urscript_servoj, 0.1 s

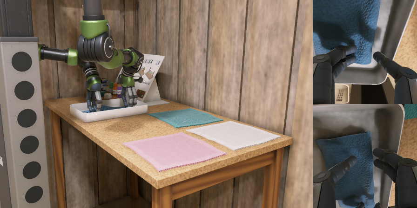R joints -28 -2 89 30 -67 120, 411 -2 844, -1 -8 -100, -16 -98 8, 30, tips 0 -24 146, 12 23 147, -12 23 147. L joints -33 -25 107 43 -68 102, 240 25 844, -1 -5 -100, -17 -98 6, 30, tips 0 24 146, 12 -23 146, -12 -23 146. Torso joints 763. Base. Camera -479 -1083 1167, 69 69 -22, 71 -71 1
servoj([-0.4801, -0.0411, 1.5589, 0.5245, -1.1709, 2.0895]) # right
rq_move(194) # right
set_thumb([0.000, -0.024, 0.146]) # right
set_index([0.012, 0.023, 0.147]) # right
set_middle([-0.012, 0.023, 0.147]) # right
servoj([-0.5815, -0.4397, 1.8660, 0.7426, -1.1857, 1.7787]) # left
rq_move(194) # left
set_thumb([0.000, 0.024, 0.146]) # left
set_index([0.012, -0.023, 0.146]) # left
set_middle([-0.012, -0.023, 0.146]) # left
set_torso([0.763])
set_base([0.000, 0.000, 0.0000])

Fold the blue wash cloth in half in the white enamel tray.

servoj([-0.4802, -0.0418, 1.5341, 0.5311, -1.1468, 2.0749]) # right
rq_move(195) # right
servoj([-0.5823, -0.4357, 1.8382, 0.7490, -1.1672, 1.7615]) # left
rq_move(193) # left
set_thumb([0.000, 0.025, 0.146]) # left
set_middle([-0.012, -0.023, 0.147]) # left
set_base([0.000, 0.000, -0.0001])
